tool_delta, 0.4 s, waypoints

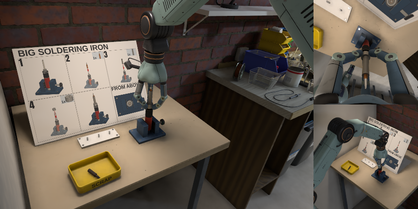R 9 368 650, 0 100 -1, 84 1 55, 16, tips 0 -16 146, 14 8 146, -14 8 146. Base. Camera 491, 4 49 87, 100 -9 0

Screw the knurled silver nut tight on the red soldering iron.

R500500499500500511484t500516492i480488487m520489487 B500500500
